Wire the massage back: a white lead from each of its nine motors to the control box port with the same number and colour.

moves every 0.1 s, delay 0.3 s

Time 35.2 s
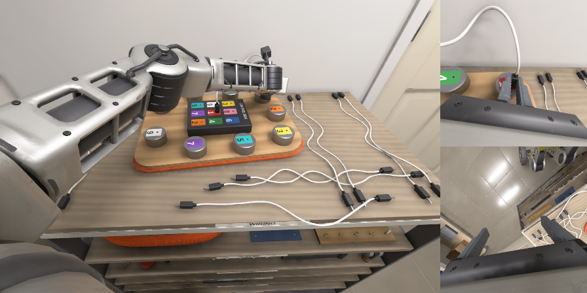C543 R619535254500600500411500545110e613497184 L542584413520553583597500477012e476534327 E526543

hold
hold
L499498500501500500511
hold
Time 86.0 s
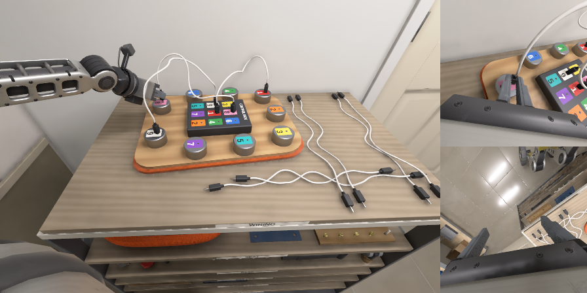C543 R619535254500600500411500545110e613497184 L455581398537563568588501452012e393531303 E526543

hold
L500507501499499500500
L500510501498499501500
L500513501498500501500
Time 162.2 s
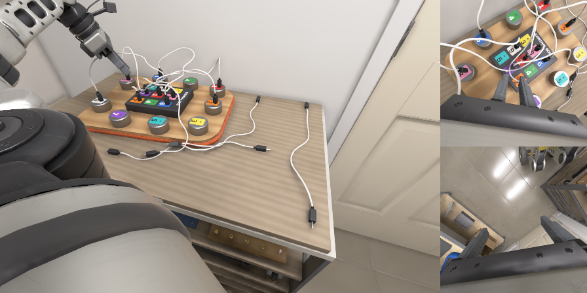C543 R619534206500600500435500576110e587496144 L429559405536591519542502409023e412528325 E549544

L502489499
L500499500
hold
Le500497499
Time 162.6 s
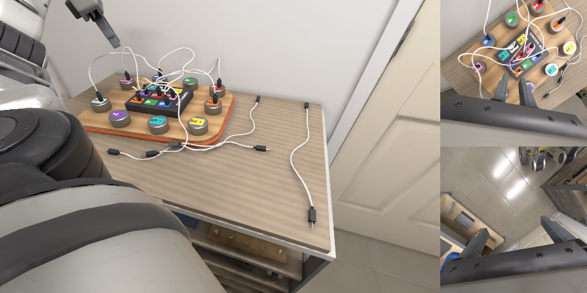C543 R619534206500600500435500576110e587496144 L429545404526595516538506408023e419527332 E549544

hold
hold
hold
hold
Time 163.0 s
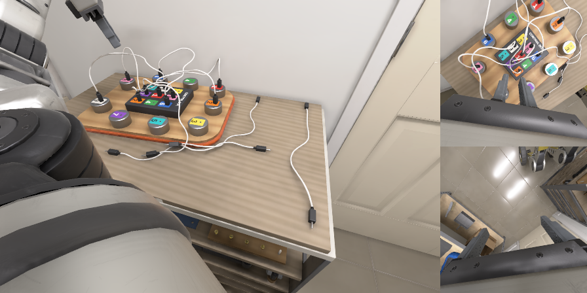C543 R619535206500600500435500576110e587497144 L429545404526595516537505407023e419527332 E549543

Le499496499
Le501499501
Le501499501
Le501499500
Le501499500
Le500499500
Le500499500
Le500499500
Le501499500
Le487454481
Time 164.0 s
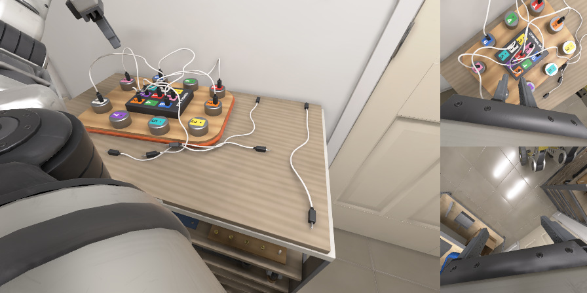C543 R619535206500600500435500576110e587497144 L429545404526595516537505407023e419527331 E549544

Le486447478
Le487440477
L503492502501500501506e494432480
L515473498501503505500e502427482
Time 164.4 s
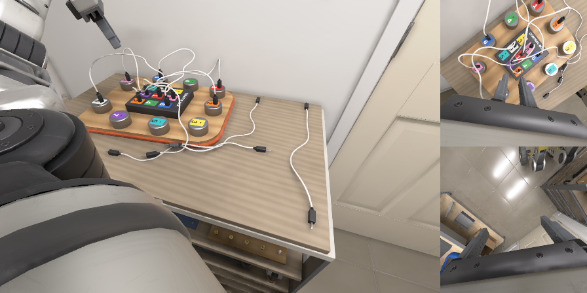C543 R619535206500600500435500576110e587497144 L429546404527595516537505407023e417527330 E549544

L526457490501506511500
L536462476499509516500
L540487461497510517500
L529517455497507513500e486482470
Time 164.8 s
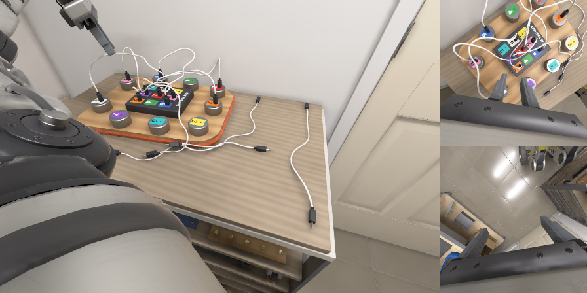C543 R619535206500600500435500576110e587497144 L425547401526595515539504408029e413512323 E549543

L520531455497505510500e486490473
L521533454496505511500
L522533454496506511500e497487483
L521534457496506511500e503486490
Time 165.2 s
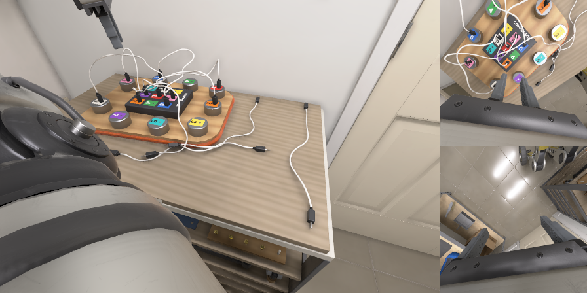C543 R619535206500600500435500576110e587497144 L439544385505599511525509404029e410499311 E549544

L519537460495506511500
L517541465495505511500
L515543471496505510500
L513543475496505510500
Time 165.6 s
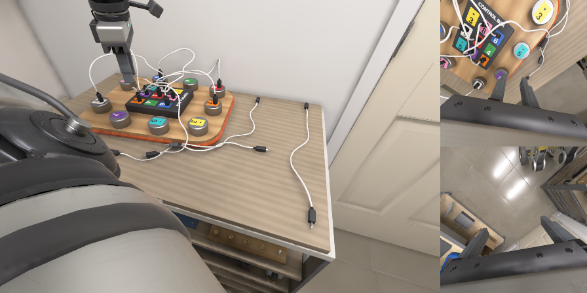C543 R619535206500600500435500576110e587497144 L448558366489599506516508402029e410493307 E549544

L511542478496505509500
L509538482496504508500
L507530486497503506500
L505519491498502503500
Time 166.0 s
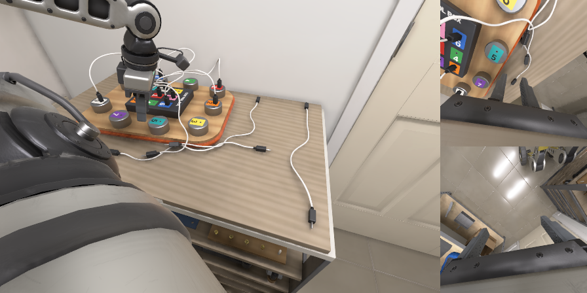C543 R619535206500600500435500576110e587497144 L454577353473596502507504400029e415496316 E549544

L502508496499501501500
hold
hold
L496508500500496494492
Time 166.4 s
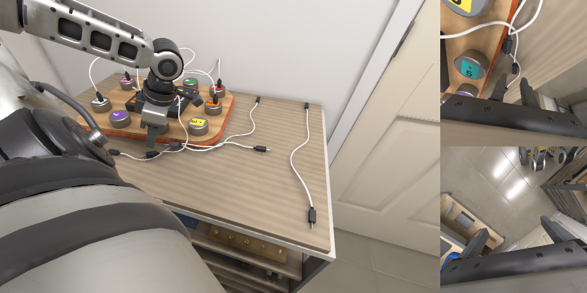C543 R619535206500600500435500576110e587497144 L457588348466594499503500400029e417502323 E549544

L492516499501493488500
L491517499502493488500
L494516499501495491500
L497515500500497495500
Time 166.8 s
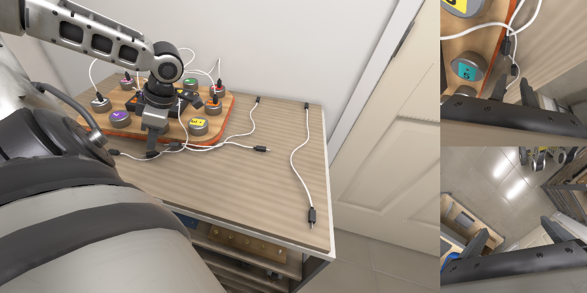C543 R619535206500600500435500576110e587497144 L455591348471596498507500400021e416500320 E549544

L499513500
L500508500
L500502500
hold
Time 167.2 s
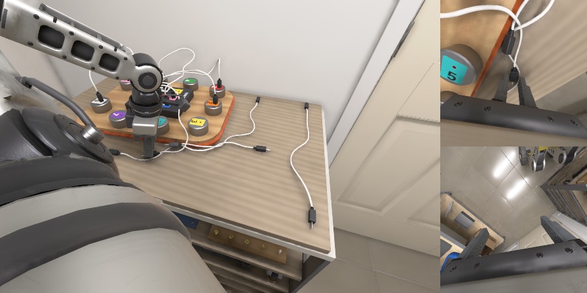C543 R619535206500600500435500576110e587497144 L453597348483598497513500401021e414500319 E549544

L500500500500500500479
L500500500
hold
hold
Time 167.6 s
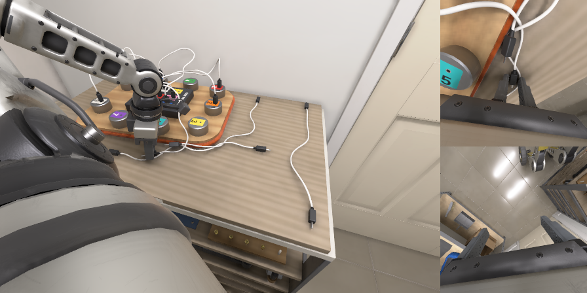C543 R619535206500600500435500576110e587497144 L453599348483598497513500401016e414500319 E549544

L501499499500501500500
L502492496500503500500
L503486492500506500500
L506489484500507500500
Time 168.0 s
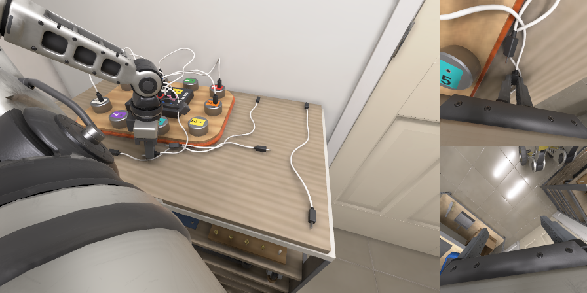C543 R619535206500600500435500576110e587497144 L453599348483598497513500401012e415500319 E549544

L508497479500507500500
L508503480500507500500
L506506485500507500500
L504509491499505500500
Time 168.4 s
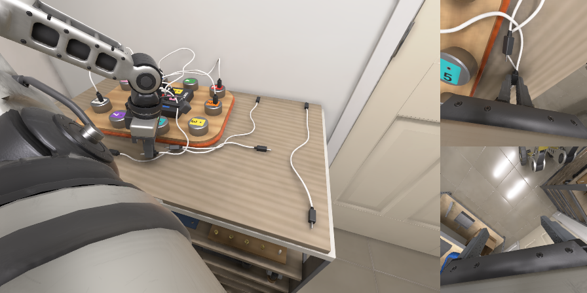C543 R619535206500600500435500576110e587497144 L455594342482598499504500400012e414497316 E549544

L502510497499503500500
L500506499
L499502500500501500510
L500500500501500500509
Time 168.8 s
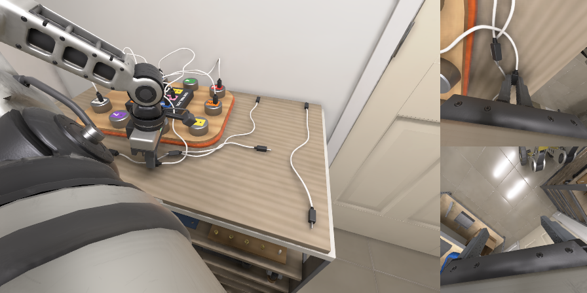C543 R619535206500600500435500576110e587497144 L457597337482598500496499400012e415498318 E549543

hold
hold
L500498500
L500488501500499499500
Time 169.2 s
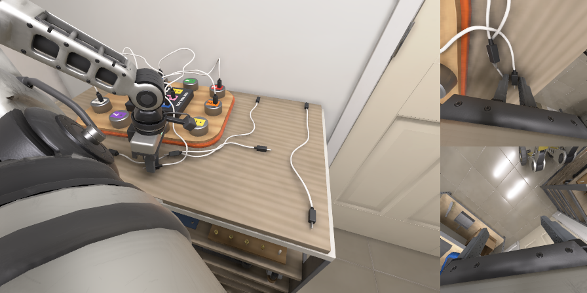C543 R619535206500600500435500576110e587497144 L457599337482598501495500400021e415498318 E549544

L501478503
L507478512500498499500
L514484524500497498500
L517491530499497498500
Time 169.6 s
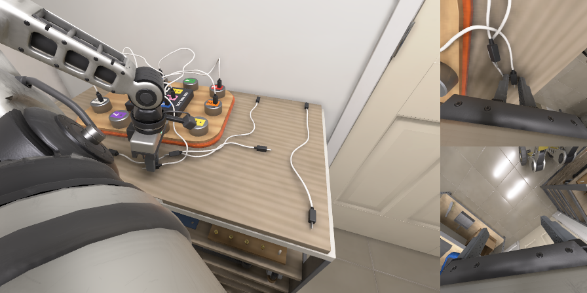C543 R619535206500600500435500576110e587497144 L457595337483599501496500400021e414495315 E549544

L517496531499497499500
L514499526
L510500519500498499500
L506500510501499499500
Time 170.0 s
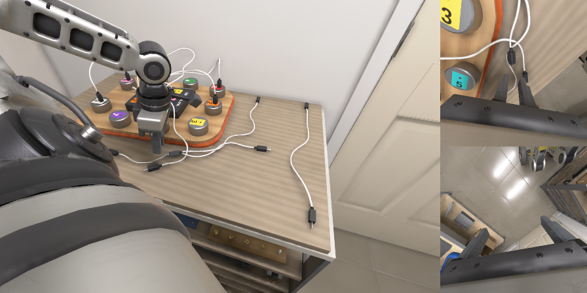C543 R619535206500600500435500576110e587497144 L463589347485599500500500400021e415501320 E549544

L502500503
hold
hold
L502505490500494502505
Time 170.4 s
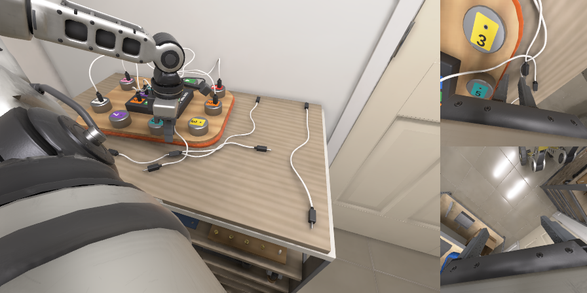C543 R619535206500600500435500576110e587497144 L467589354486599499502500400021e416506324 E549544

L503511481500489503500
L503511484500492502500
L501508492500496501500
L499507496500496500500e509487502
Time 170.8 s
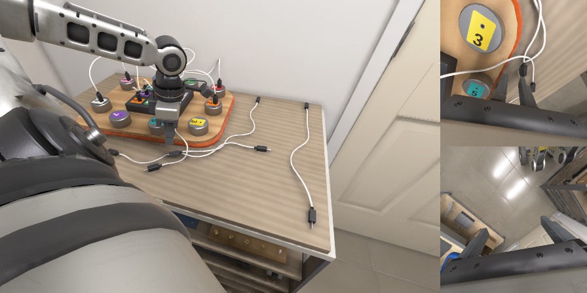C543 R619535206500600500435500576110e587497144 L468591350484599498510500401026e417507325 E549544

L499507497500497500500e526463503
L502508497500499501500e535458506
L503511498e532474508
L501511500e520488506
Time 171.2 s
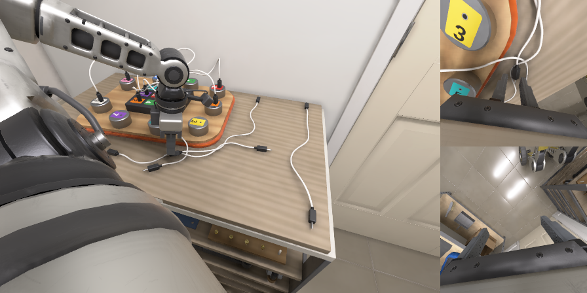C543 R619535206500600500435500576110e587497144 L468594347483599497516500401026e422500326 E549544

Le508496503
hold
hold
hold
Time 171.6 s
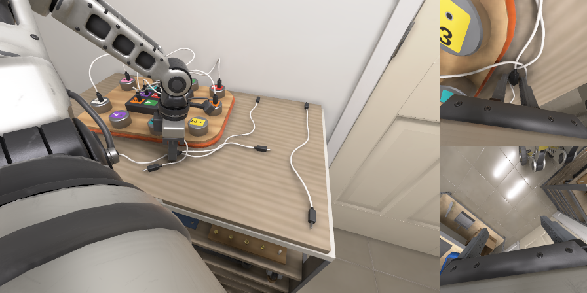C543 R619535206500600500435500576110e587497144 L469598347482598497516500401026e432493328 E549544

L500500500500500500474
hold
hold
hold
L496498500500504500500
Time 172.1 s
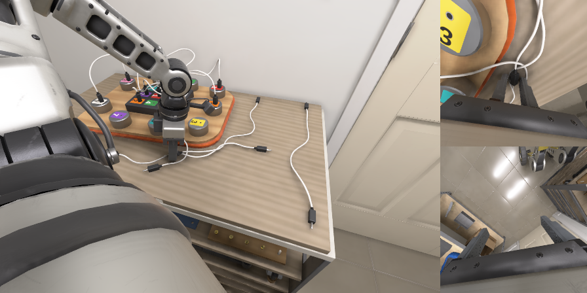C543 R619535206500600500435500576110e587497144 L469598347483598497516500401017e431493328 E549544

L488494500500510500500
L480493502500515499500
L474496505500517500500
L472499508500518500500
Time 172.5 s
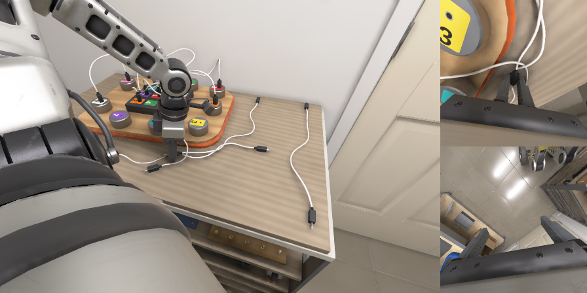C543 R619535206500600500435500576110e587497144 L466597347483598499509500400017e430491326 E549544

L473501508500518501500
L480504505500516501500
L490508503500512501500
L497508501500507500500
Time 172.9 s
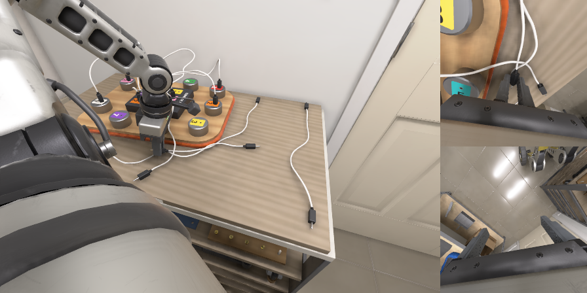C543 R619535206500600500435500576110e587497144 L456596350483599503486500401017e426488320 E549544

L500504500500503500500
L500502498500500500510
L500502498499500500509
L500501500
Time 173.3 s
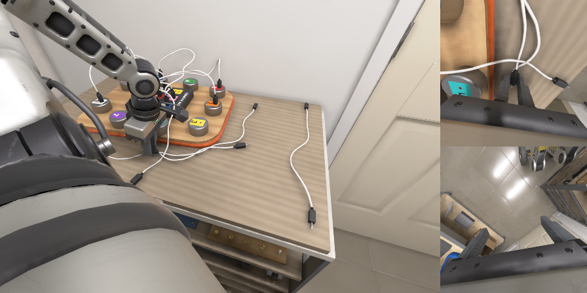C543 R619535206500600500435500576110e587497144 L452599351483598506470501404017e425488321 E549544

hold
L501494500500499501503
L501485500501499502500
L503480499502500506500
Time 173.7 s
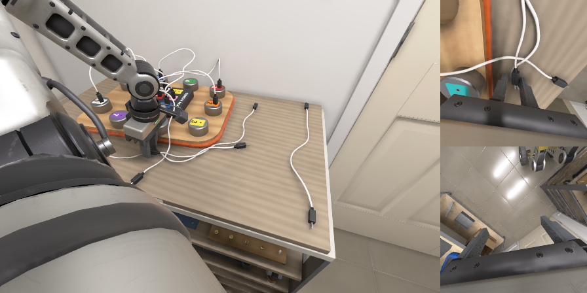C543 R619535206500600500435500576110e587497144 L452599351483598505470500405026e425489321 E549544

L507481498504500512500
L509485498504500515500e525491511
L508489498504500515500
L505493498503500510500
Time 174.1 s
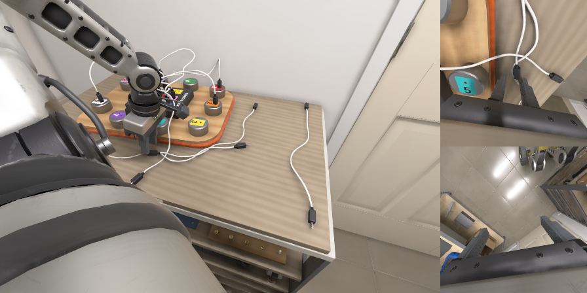C543 R619535206500600500435500576110e587497144 L453593350477597507471500404029e429485320 E549544

L502497499501500504500
hold
hold
hold
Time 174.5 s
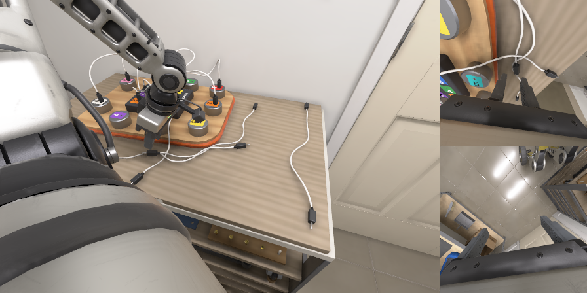C543 R619535206500600500435500576110e587497144 L456589349460591512471500404029e437483324 E549544

L496508499501497504493
L493515498502493508500
L494518499502494507500
L497516500501496504500
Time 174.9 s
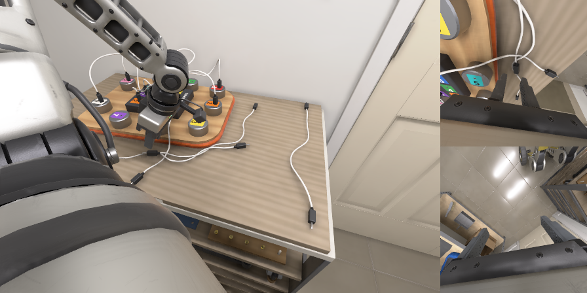C543 R619535206500600500435500576110e587497144 L456590349457590512473500404029e438484325 E549544

L498513499501498502500
L499511500
L500507500
hold
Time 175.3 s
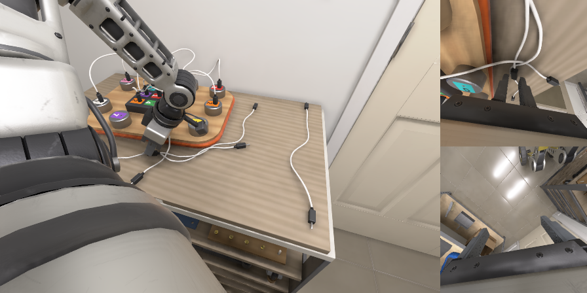C543 R619535206500600500435500576110e587497144 L454597349450586511479500402022e442490332 E549544

hold
L500500499500500500478
hold
hold
